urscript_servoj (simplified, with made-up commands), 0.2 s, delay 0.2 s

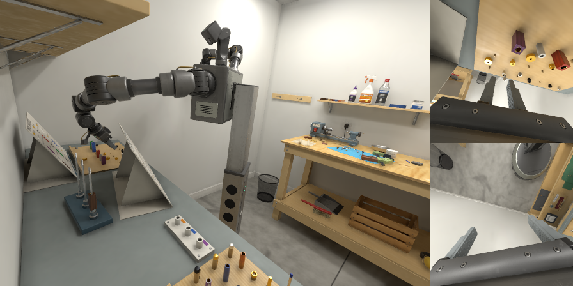R joints -2 133 5 110 -74 40 119, 359 -529 1316, 0 0 -100, 0 100 0, 110. L joints 78 40 -99 69 -61 34 13, 554 269 969, -16 -59 -79, 95 -31 4, 25. Torso joints 868. Base. Camera -301 1072 1341, 29 -92 -28, -94 -33 9
right: servoj([-0.0275, 2.3191, 0.0801, 1.9275, -1.2937, 0.7048, 2.0726])
right: rq_move(0)
left: servoj([1.3693, 0.7065, -1.7328, 1.2086, -1.0657, 0.5895, 0.2276])
left: rq_move(196)
set_torso([0.868])
set_base([0.000, 0.000, 0.0000])

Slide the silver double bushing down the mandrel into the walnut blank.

right: servoj([-0.0249, 2.3186, 0.0801, 1.9302, -1.2945, 0.7053, 2.0740])
left: servoj([1.3622, 0.4003, -1.8891, 0.9719, -1.1018, 0.7173, 0.0415])
set_base([0.000, 0.000, -0.0002])
